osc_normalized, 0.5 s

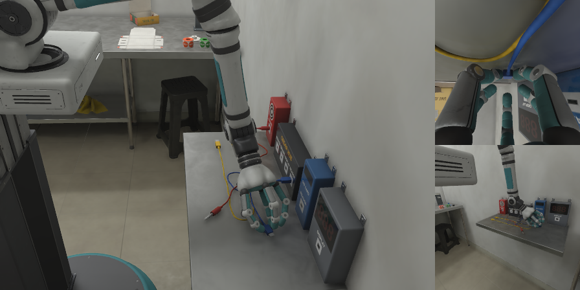R 598 -150 828, 26 -70 -67, 74 -30 60, 38, tips 0 -25 146, 25 -7 146, 16 23 146, -17 22 147, -27 -9 147. Camera 398 -819 1511, 8 83 -55, 100 -6 4

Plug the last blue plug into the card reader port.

[-0.003, -0.003, -0.029, 0.000, 0.000, 0.000, 0.82, 0.000, 0.051, -0.021, -0.067, 0.022, -0.028, -0.039, -0.055, -0.025, 0.048, -0.058, -0.027, 0.066, 0.023, -0.024]
